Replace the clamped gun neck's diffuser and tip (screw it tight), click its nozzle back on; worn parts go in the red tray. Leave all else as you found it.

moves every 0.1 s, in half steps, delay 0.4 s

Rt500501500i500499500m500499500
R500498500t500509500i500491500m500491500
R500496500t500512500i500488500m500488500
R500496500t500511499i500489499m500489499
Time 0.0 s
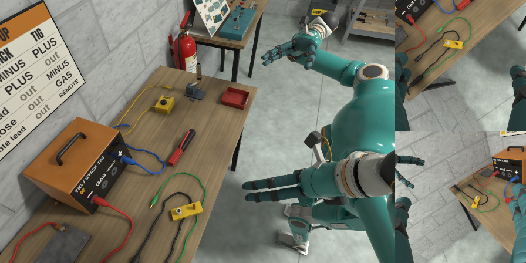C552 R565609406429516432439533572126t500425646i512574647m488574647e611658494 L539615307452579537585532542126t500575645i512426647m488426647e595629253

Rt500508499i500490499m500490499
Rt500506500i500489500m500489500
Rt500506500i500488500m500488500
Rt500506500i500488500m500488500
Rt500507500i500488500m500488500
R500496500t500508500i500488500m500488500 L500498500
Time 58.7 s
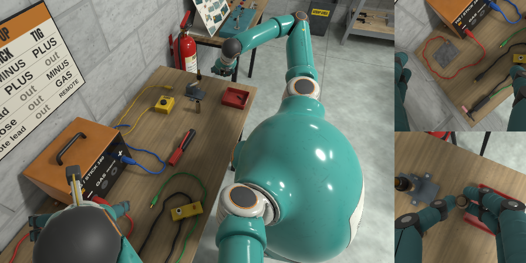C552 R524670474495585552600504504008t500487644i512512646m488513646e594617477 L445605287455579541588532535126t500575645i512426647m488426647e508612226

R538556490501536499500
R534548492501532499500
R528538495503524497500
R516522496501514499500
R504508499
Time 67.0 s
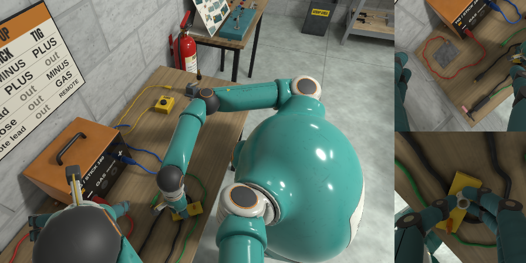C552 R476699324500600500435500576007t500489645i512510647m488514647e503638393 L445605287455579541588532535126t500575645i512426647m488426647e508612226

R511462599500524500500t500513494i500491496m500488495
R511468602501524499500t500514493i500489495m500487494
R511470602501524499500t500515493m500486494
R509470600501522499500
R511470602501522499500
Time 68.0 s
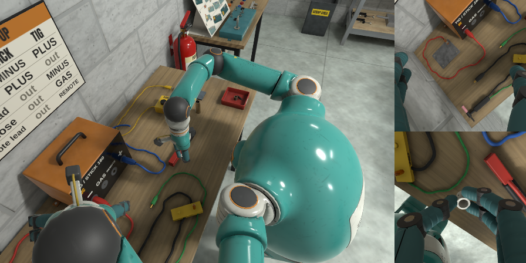C552 R481673366499600500466500594006t500489645i512510646m488514647e511625433 L445605287455579541588532535126t500575645i512426647m488426647e508612226

R511470599501524499500e567460560
R509468600501524499500e565478554
R509472600501522499500e562490549
R511478602500524500500
R511480605500524500500
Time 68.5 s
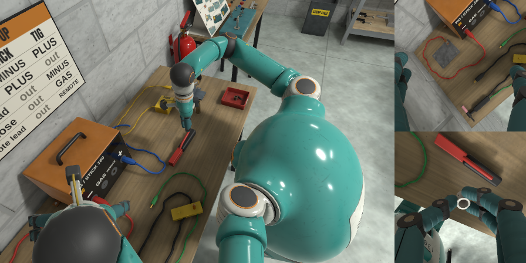C552 R484665391499600500486500599006t500489645i512510646m488514647e526620454 L445605287455579541588532535126t500575645i512426647m488426647e508612226

R509484603501522499500
R511490605501522499500
R512494603500524500500
R511498605500524500500
R511500605501522499500
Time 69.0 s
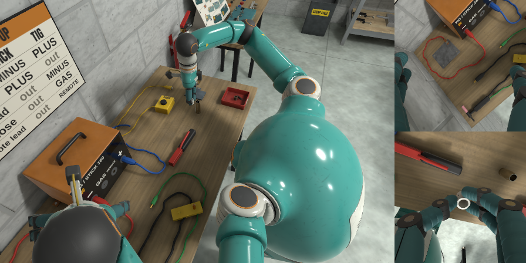C552 R488658418500600500508500600006t500489645i512510646m488514647e544617467 L445605287455579541588532535126t500575645i512426647m488426647e508612226

R511500605503522500500
R509500603501524501500e541500513
R511502605500524500500e535500510
R511506599501522499500e524504507
R511514593503522500500e517504506
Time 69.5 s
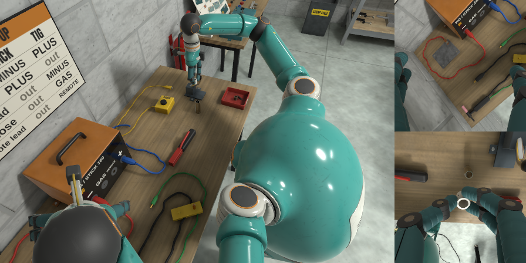C552 R492656450500600499531501595006t500489645i512510646m488514647e558619474 L445605287455579541588532535126t500575645i512426647m488426647e508612226

R505522562501516501500
R503528531500508500500
R501522510
R500506503
R500500500501500501500
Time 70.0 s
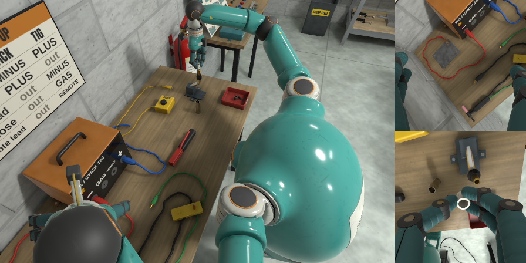C552 R495657474500600499549500587006t500489645i512510646m488514647e566620477 L445605287455579541588532535126t500575645i512426647m488426647e508612226

hold
hold
R497508500501500496500
R496514501500500492500
R497518500
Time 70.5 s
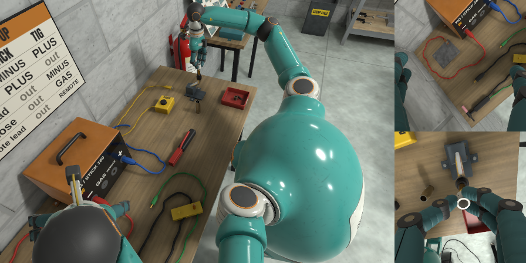C552 R496661481500600500554500584006t500489645i512510646m488514647e568621477 L445605287455579541588532535126t500575645i512426647m488426647e508612226

R500518500500500497500
R500520500t500514494i500491497m500485494
R500522500
R500524500
R500522500
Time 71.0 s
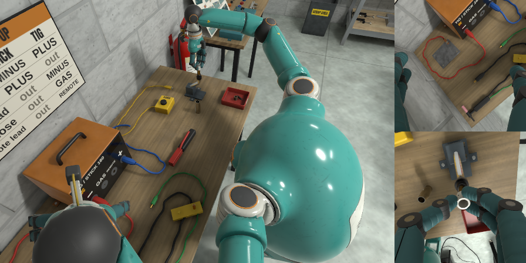C552 R495664481504600500554498584006t500489645i512510646m488514647e565622477 L445605287455579541588532535126t500575645i512426647m488426647e508612226

R500514500
hold
hold
Rt500511495i500493497m500489495
Rt500504499i500497499m500496499
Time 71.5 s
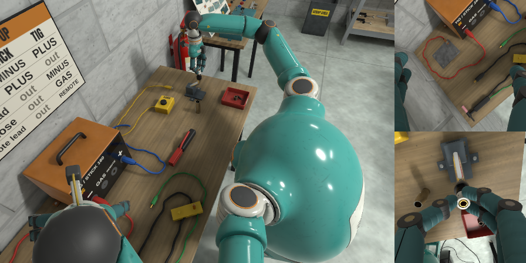C552 R495670481504600500554498584006t500489645i512510647m488514647e566625478 L445605287455579541588532535126t500575645i512426647m488426647e508612226

Rt500499500i500501500m500501500
Rt500498500i500502500m500502500
Rt500497500i500503500m500503500
Rt500496500i500504500m500504500
Rt500494500i500507500m500506500
Rm500503500
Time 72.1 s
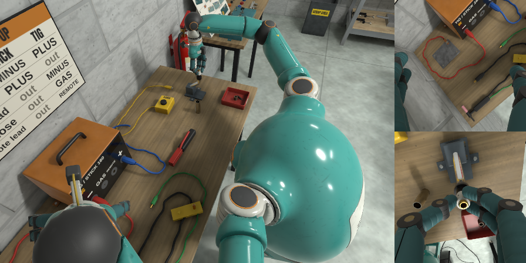C552 R495670481504600500554498584007t500488646i512511647m488514647e566625478 L445605287455579541588532535126t500575645i512426647m488426647e508612226

Ri500503500m500499500
hold
R500498500
R500482500
R500464497t500501500
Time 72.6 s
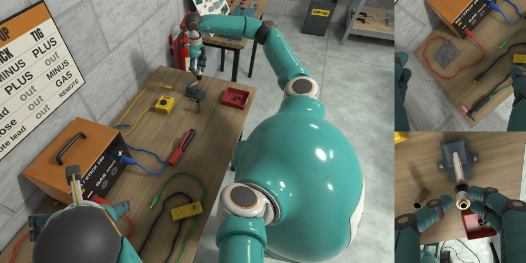C552 R495670481504600500554498584022t500481646i512518647m488521647e566625478 L445605287455579541588532535126t500575645i512426647m488426647e508612226

R500450486501492507500
R502446473501484516500
R503460455501478521500
R502480439501476524500
R502492431503474525500
R502498431505474525500
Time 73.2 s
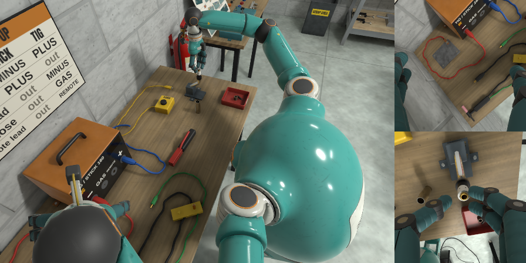C552 R495665481504600500554498584021t500481646i512519647m488518647e566622477 L445605287455579541588532535126t500575645i512426647m488426647e508612226

R502502431505474525500
R502502428507472524500
R502502425508472523500e525494500
R501502424508472523500
R502504422510472521500
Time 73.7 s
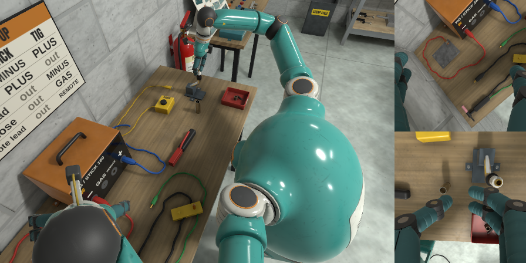C552 R495658466482598502534504594020t500481646i512519647m488518647e577621478 L445605287455579541588532535126t500575645i512426647m488426647e508612226

R501504421511472520500
R499504414513470513500
R499502408516470504500
R498504407517468500500
R496506405517468500500e417488481
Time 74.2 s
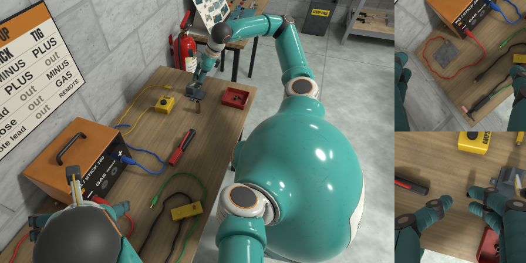C552 R494658446460592504508500600020t500481646i512519647m488518647e582620479 L445605287455579541588532535126t500575645i512426647m488426647e508612226

R498508404517466500500e411486473
R501510404517468500500e406484461
R499514405517468500500e406486456
R499514405517468500500
R498516404517466500500
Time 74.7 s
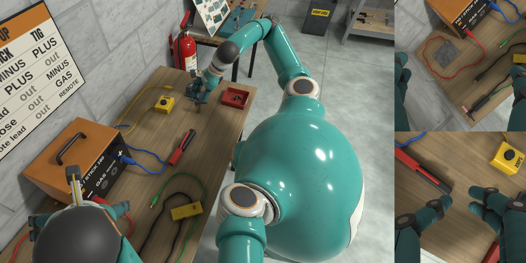C552 R493660419452588504477483596020t500481646i512519647m488518647e565619476 L445605287455579541588532535126t500575645i512426647m488426647e508612226

R499518405518466499500
R498518407517468500500
R498518407516468499500
R498518409516468493500
R498516415514470486500e447486415
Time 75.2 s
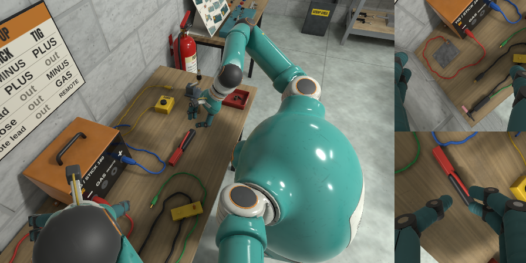C552 R493663396452587504452470582020t500481646i512519647m488518647e539615463 L445605287455579541588532535126t500575645i512426647m488426647e508612226

R498514421511472480500e457494425
R496514422510472479500
R496514425509474477500
R496514428507474476500
R496514431506472477500
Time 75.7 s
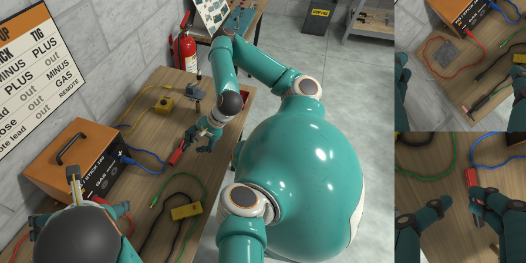C552 R492668370454589504429461559020t500481646i512519647m488518647e519612440 L445605287455579541588532535126t500575645i512426647m488426647e508612226

R496514431504472476500
R496518431503474475500
R495524435502474476500
R496538445500474477500
R497546460499476479500
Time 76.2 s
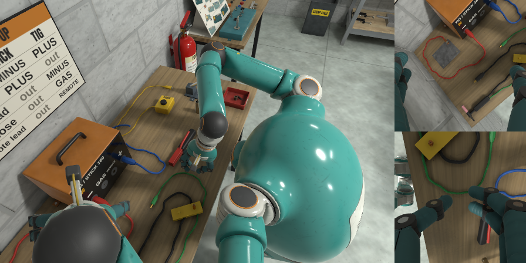C552 R491672348476597502408476532020t500481646i512519647m488518647e509615421 L445605287455579541588532535126t500575645i512426647m488426647e508612226

R499548479500486486500
R499542493499496496500
R501524499
R501508501
hold
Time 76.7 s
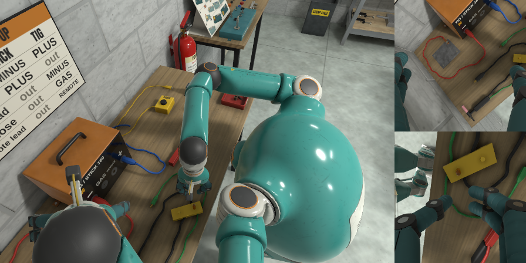C552 R490680332498600500400498509020t500481646i512519647m488518647e504624405 L445605287455579541588532535126t500575645i512426647m488426647e508612226

hold
R500520494500510500500
R500540492500520500500
R501556493500520500500
R501558496500516500500
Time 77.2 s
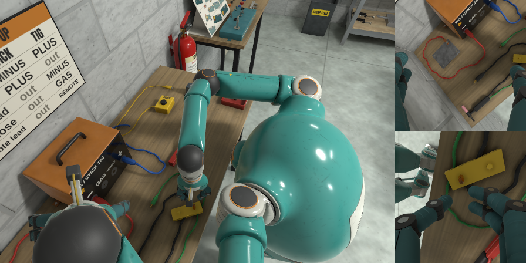C552 R490686331500600500400500507020t500481646i512519647m488518647e504627404 L445605287455579541588532535126t500575645i512426647m488426647e508612226

R501550499
R501534499
R501516499
hold
R500500500
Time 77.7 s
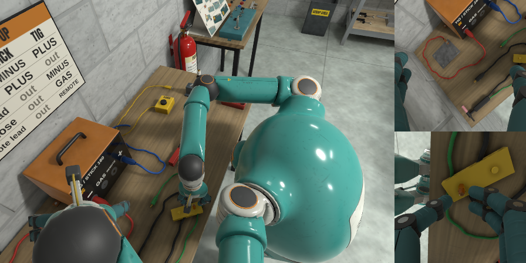C552 R490697330500600500402500520020t500481646i512519647m488518647e503633403 L445605287455579541588532535126t500575645i512426647m488426647e508612226

hold
Rt500505500i500495500m500495500
Rt500506500i500494500m500494500
Rt500506500i500494500m500494500
Rt500506500i500494500m500494500
Rt500506500i500494500m500494500
Rt500506500i500494500m500494500
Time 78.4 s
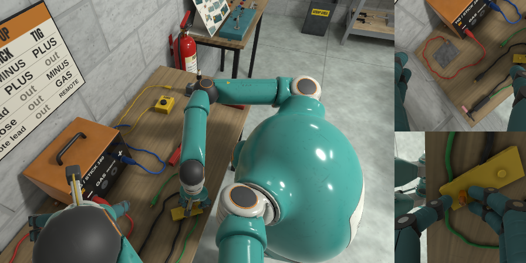C552 R490702330500600500402500521018t500482646i512518647m488517647e503635402 L445605287455579541588532535126t500575645i512426647m488426647e508612226

Rt500502499i500498499m500498499
Rt500506497i500494497m500496498
Rt500511494i500490495m500493496
Rt500514493i500487494m500491496
R500498500t500512494
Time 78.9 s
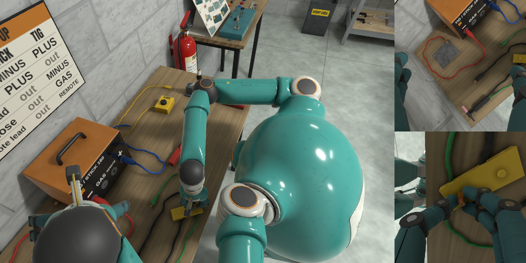C552 R490701330500600500402500521002t500490646i512511648m488508647e503635402 L445605287455579541588532535126t500575645i512426647m488426647e508612226

R500486500i500485494
R500468503
R500442508500502500500
R500422520
R501424550500502500500
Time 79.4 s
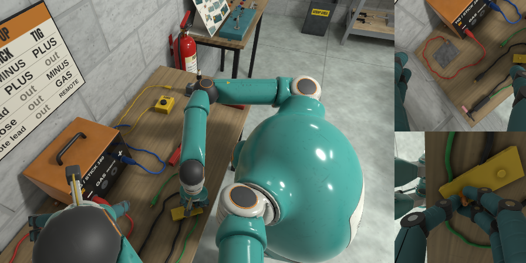C552 R490702330500600500402500521000t500493645i512511647m488502644e503635402 L445605287455579541588532535126t500575645i512426647m488426647e508612226

R502438579
R502452599501502499500
R504462603501504499500
R504466603
R502468602
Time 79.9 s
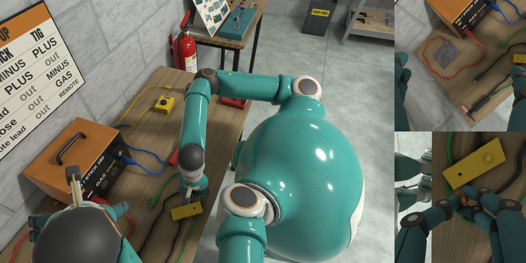C552 R490686335500600500402500522000t500493645i512511647m488501644e504627408 L445605287455579541588532535126t500575645i512426647m488426647e508612226

R501468603501502499500
R502466605501504499500e552484587
R504468603
R504466606500502500500
R502468605
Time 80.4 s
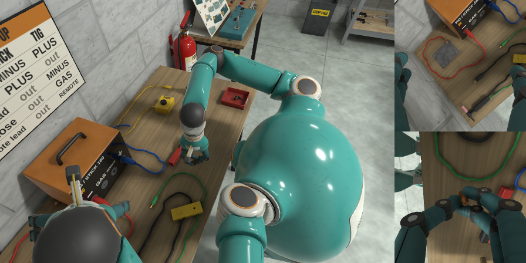C552 R492675362500600500403500524000t500493645i512511647m488501644e512623434 L445605287455579541588532535126t500575645i512426647m488426647e508612226

R502468605501504499500
R504468603
R502466605501502499500e570486551
R502470605501502499500t500510495i500484493e577470544
R502474605e573476537
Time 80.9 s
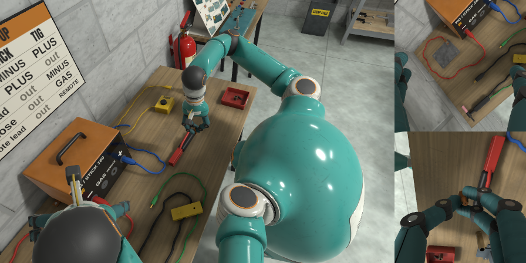C552 R493667388499600499403500526000t500493645i512511647m488501644e528621456 L445605287455579541588532535126t500575645i512426647m488426647e508612226

R502478607500504500500
R502486610
R502492610
R503496609503502500500
R503498609503504500500
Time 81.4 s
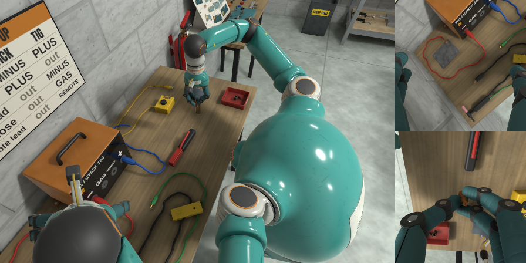C552 R495658420500600500404500528000t500493645i512511647m488501644e548616469 L445605287455579541588532535126t500575645i512426647m488426647e508612226

R502500607e537502512
R502500607500502500500
R503500609
R504508606501502499500
R502514599503504500500
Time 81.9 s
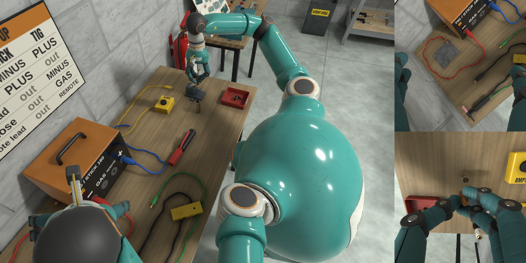C552 R496655450500600500405500531000t500493645i512511647m488501644e562619475 L445605287455579541588532535126t500575645i512426647m488426647e508612226

R501524566
R500528534
R500520511
R500506503
hold
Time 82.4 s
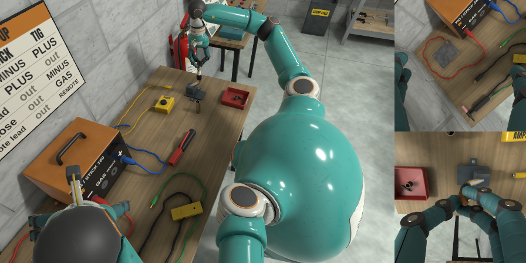C552 R498657478501600499406501533000t500493645i512511647m488501644e568621477 L445605287455579541588532535126t500575645i512426647m488426647e508612226

hold
R500504497499500510500
R501508496497500517500
R504510496497500517500
R503508497497500514500
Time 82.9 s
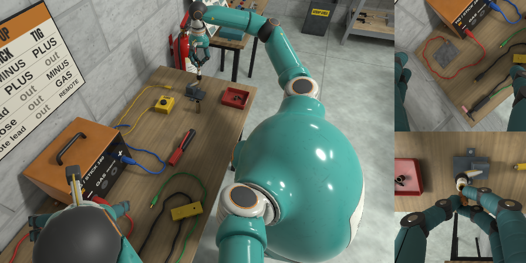C552 R498661483500600500406500534000t500493645i512511647m488501644e569623478 L445605287455579541588532535126t500575645i512426647m488426647e508612226

R501510499497500508500t500510496i500483492
R500512500
hold
R499504499
hold
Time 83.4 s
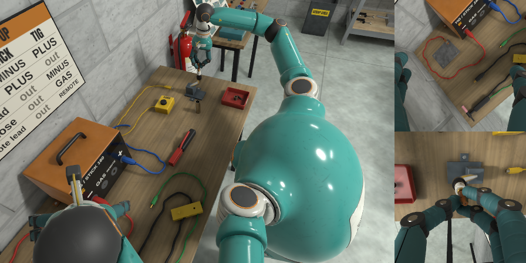C552 R498663482488599499407489534000t500493645i512511647m488501644e576624479 L445605287455579541588532535126t500575645i512426647m488426647e508612226

hold
R497504497500522486500t500511495i500482492m500495498
R496502496502548473500i500482491m500495497
R497502494500580477500e460488491
R499502493500606492500t500512495
R500502494501618499500
R500500494500618500500t500514492i500490496m500495498
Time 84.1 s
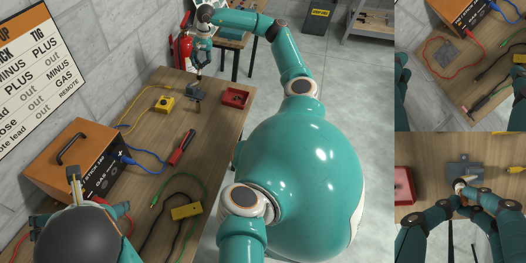C552 R498664482488599498407489536000t500493645i512511647m488501644e575624479 L445605287455579541588532535126t500575645i512426647m488426647e508612226

R499500496500620500500
R497500497500620500500e497488497
R497500497500620500500
R497500497500620500500
R499500499500620500500
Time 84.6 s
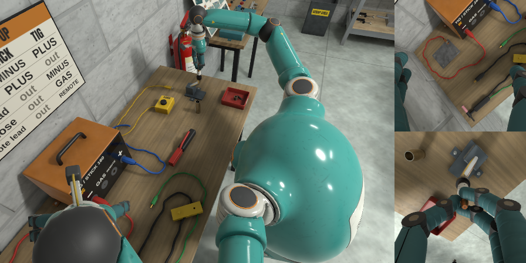C552 R497664481500600500467500594000t500494645i512507645m488501644e570623478 L445605287455579541588532535126t500575645i512426647m488426647e508612226

R497500500500620500500
R497500500499620499500
R497500500499620499500
R497500500500620500500e497488497
R497500500500620500500
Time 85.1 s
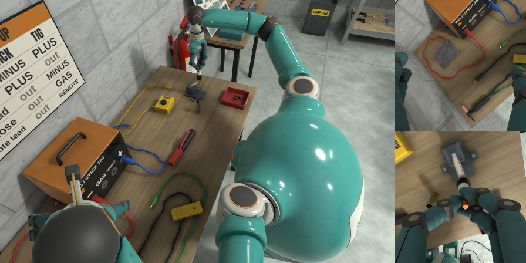C552 R496664480499600500570500571000t500495644i512507646m488501644e569621477 L445605287455579541588532535126t500575645i512426647m488426647e508612226

R497500500500618500500
R499500501500620500500
R499500501500620500500
R499500501500618500500
R500500500500620500500e503488500
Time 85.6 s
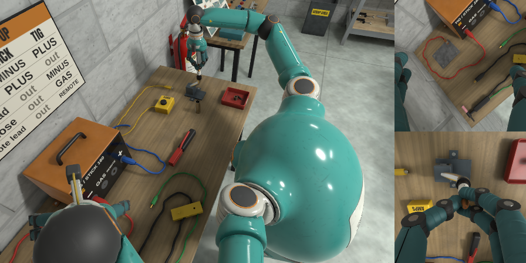C552 R495664482500600500595500468000t500494644i512507645m488501644e568619477 L445605287455579541588532535126t500575645i512426647m488426647e508612226

R500500500501620501500
R500500500501620501500
R500500500501620501500
R500500500501620501500
R500500500501610501500i500489496
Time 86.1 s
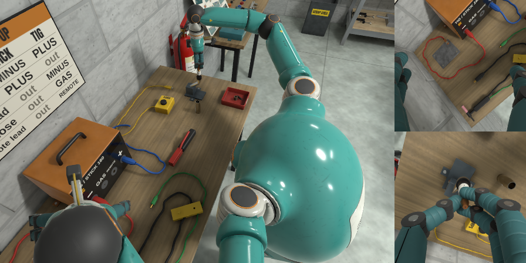C552 R496664483500600500514500401000t500494644i512507645m488501644e568618476 L445605287455579541588532535126t500575645i512426647m488426647e508612226

R499500501501568501500t500507496i500494497m500500499
R497500503500520500500t500496500i500503500m500509502
R496500504500496500500t500489501i500509501m500515503
R496500504500484500500t500488501i500510501m500514502
R493500504500446500500i500510501m500509501e497498497
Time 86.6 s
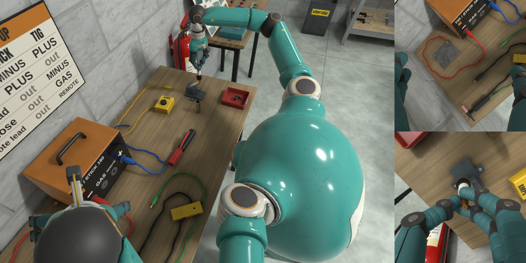C552 R497664483500600500413500451000t500494644i512507645m488501644e570617476 L445605287455579541588532535126t500575645i512426647m488426647e508612226

R490500501500404500500t500497501i500507501e490500499
R490498499500384500500i500502500e493502499
R493498496500380500500i500499500
R496500496500382500500
R497502494499380499500
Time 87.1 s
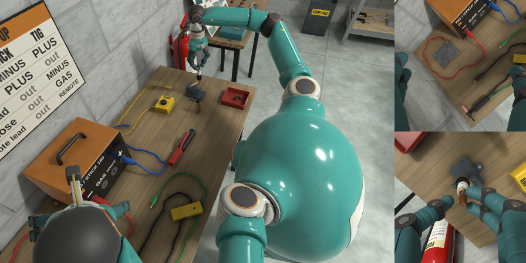C552 R497664483500600500417500444017t500482645i512516646m488515646e569616476 L445605287455579541588532535126t500575645i512426647m488426647e508612226

R499500493499380499500t500500499
R499500493500380500500
R500500494500382500500
R501500493499382499500e500498500
R503500494499380499500
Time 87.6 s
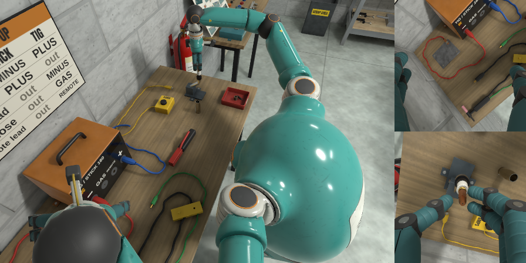C552 R495664482500600500512500401018t500482646i512517646m488517646e568618476 L445605287455579541588532535126t500575645i512426647m488426647e508612226

R504500496500380500500
R506500497499380501500
R507500499497380500500
R508500500499382499500
R507500499500382500500
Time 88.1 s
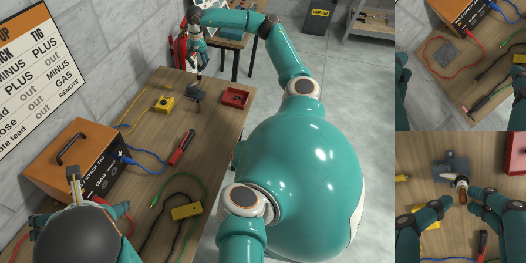C552 R495664481500600500594500467018t500482645i512517646m488517646e568619477 L445605287455579541588532535126t500575645i512426647m488426647e508612226

R507502501500382500500e507498501
R506500503500380500500
R504498504500380500500
R503500506499380499500
R501500507499382499500
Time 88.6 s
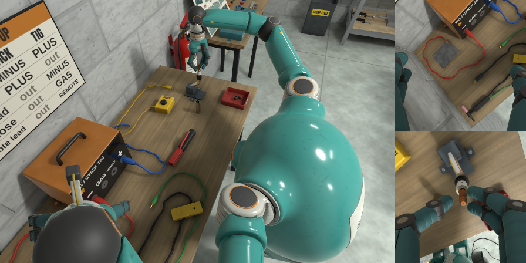C552 R497664480500600500571500570018t500482645i512517646m488517646e569622478 L445605287455579541588532535126t500575645i512426647m488426647e508612226

R501502507500382500500
R500502508500380500500
R499500507500386500500e497500500
R497500503499428499500
hold
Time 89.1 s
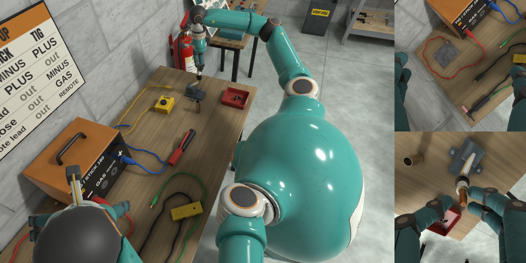C552 R498664481500600500469500595018t500482645i512517646m488517646e570623478 L445605287455579541588532535126t500575645i512426647m488426647e508612226

R500500500
hold
R500500500501504501500
R501500499501528501500
R503500497500554500500t500503500i500496500m500497500
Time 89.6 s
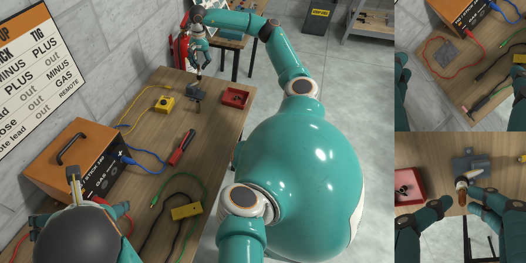C552 R498664483500600500412500547018t500482645i512517646m488517646e569623478 L445605287455579541588532535126t500575645i512426647m488426647e508612226

R503500497500566500500t500504500m500496500
R501500496500564500500t500504500i500496500m500496500
R500500497500540500500t500504500i500495500m500496500
R500500500500514500500t500504500i500500501m500496500
R500500500t500504500i500501500m500496500
